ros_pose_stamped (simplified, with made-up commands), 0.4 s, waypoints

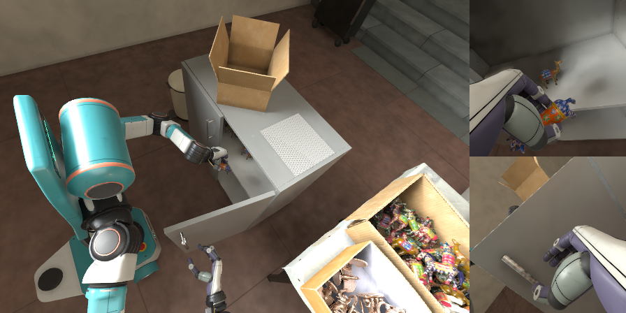R 297 -315 246, -37 92 -15, 93 38 0, 38, tips 15 21 122, 21 74 123, 4 74 123, -13 74 119, -28 80 107. L 579 -29 163, 9 -27 -96, -92 -38 2, 19, tips 16 -27 122, 21 -62 122, 4 -60 123, -13 -60 119, -27 -56 107. Camera 303 -391 1059, 34 36 -87, 84 -53 11
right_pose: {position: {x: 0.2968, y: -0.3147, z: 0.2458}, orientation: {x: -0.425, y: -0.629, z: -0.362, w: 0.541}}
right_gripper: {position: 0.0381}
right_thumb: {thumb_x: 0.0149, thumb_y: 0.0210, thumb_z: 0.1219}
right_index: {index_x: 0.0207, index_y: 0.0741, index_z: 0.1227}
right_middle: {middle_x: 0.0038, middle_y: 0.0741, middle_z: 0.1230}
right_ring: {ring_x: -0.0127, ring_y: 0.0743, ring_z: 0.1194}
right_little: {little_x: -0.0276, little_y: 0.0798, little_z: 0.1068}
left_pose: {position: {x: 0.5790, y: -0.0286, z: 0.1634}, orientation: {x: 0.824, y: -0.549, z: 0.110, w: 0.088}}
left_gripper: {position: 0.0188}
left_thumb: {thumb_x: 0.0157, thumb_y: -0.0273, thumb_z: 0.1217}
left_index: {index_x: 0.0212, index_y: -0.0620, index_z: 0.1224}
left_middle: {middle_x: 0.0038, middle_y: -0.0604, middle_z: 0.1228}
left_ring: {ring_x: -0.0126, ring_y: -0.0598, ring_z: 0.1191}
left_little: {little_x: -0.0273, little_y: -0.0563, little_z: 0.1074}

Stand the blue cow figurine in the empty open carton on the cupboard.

right_pose: {position: {x: 0.3005, y: -0.3236, z: 0.2474}, orientation: {x: -0.424, y: -0.629, z: -0.362, w: 0.541}}
right_gripper: {position: 0.0379}
right_thumb: {thumb_x: 0.0151, thumb_y: 0.0206, thumb_z: 0.1219}
right_index: {index_x: 0.0207, index_y: 0.0738, index_z: 0.1227}
right_middle: {middle_x: 0.0040, middle_y: 0.0741, middle_z: 0.1231}
right_ring: {ring_x: -0.0127, ring_y: 0.0745, ring_z: 0.1192}
right_little: {little_x: -0.0275, little_y: 0.0762, little_z: 0.1073}
left_pose: {position: {x: 0.5790, y: -0.0287, z: 0.1637}, orientation: {x: 0.824, y: -0.549, z: 0.110, w: 0.088}}
left_gripper: {position: 0.0039}
left_thumb: {thumb_x: 0.0176, thumb_y: -0.0518, thumb_z: 0.1127}
left_index: {index_x: 0.0204, index_y: -0.0483, index_z: 0.1184}
left_middle: {middle_x: 0.0043, middle_y: -0.0530, middle_z: 0.1197}
left_ring: {ring_x: -0.0125, ring_y: -0.0575, ring_z: 0.1183}
left_little: {little_x: -0.0272, little_y: -0.0563, little_z: 0.1075}
